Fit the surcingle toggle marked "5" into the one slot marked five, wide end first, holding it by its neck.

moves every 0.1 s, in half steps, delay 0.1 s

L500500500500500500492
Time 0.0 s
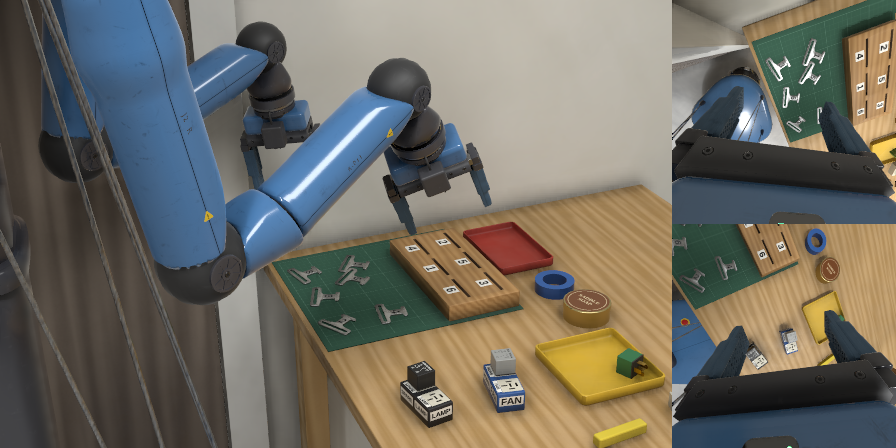C526 R534662584529588538594467505094e461637512 L479679651514599510598488484094e411636594

L503502501501496502500
L509506499501490504483
L515514497500480507500
L521524498502474511479
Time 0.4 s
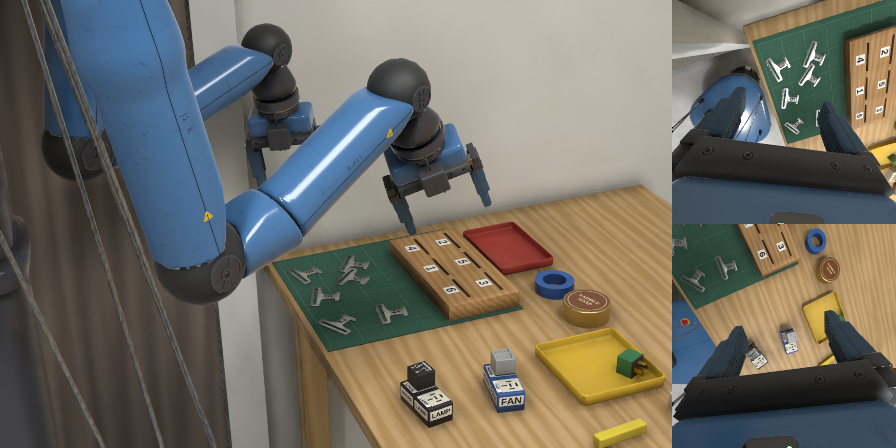C526 R534662584529588538594467505094e461637512 L480680651511599511599490490082e412637595

L529530497504468514500
L538536496505460516492
L543540496508456516500
L542542494510458515492
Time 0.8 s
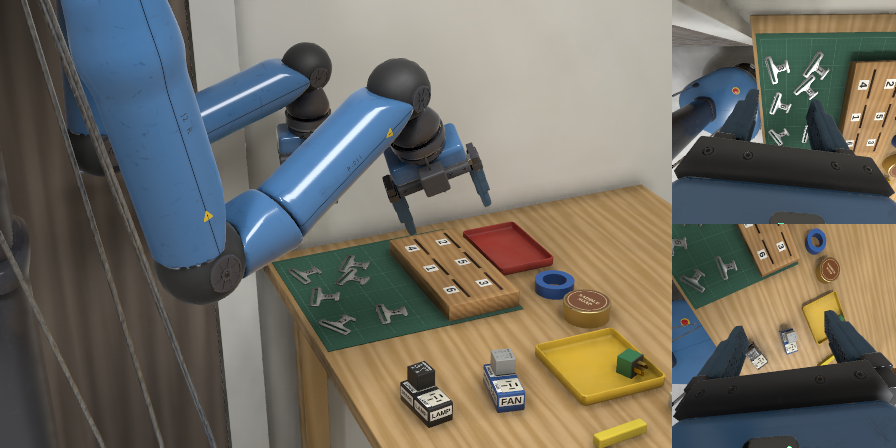C526 R534662584529588538594467505094e461637512 L487687650496599516598501517060e418638602

L540544495510458515500
L540544495512458514491
L538544496516458513500
L534546497516458513492
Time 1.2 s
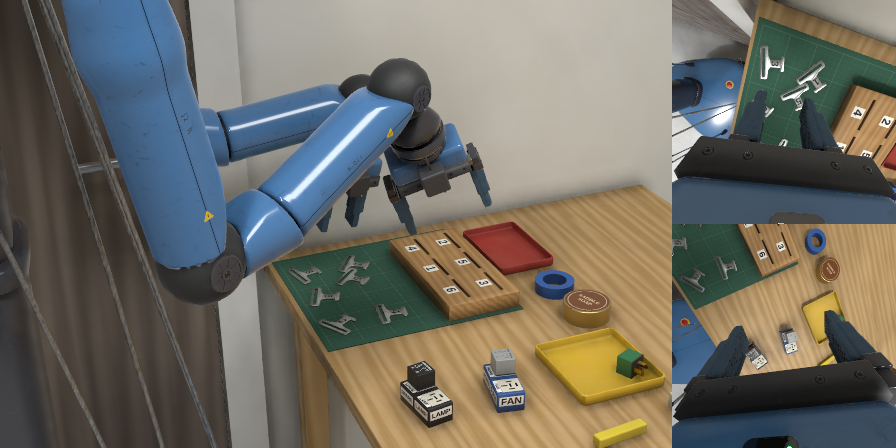C526 R534662584529588538594467505094e461637512 L496698649478595521587509548043e432638609

L529546497518458512500
L525544498519458511500
L519540500519462511500
L512534499518468510500
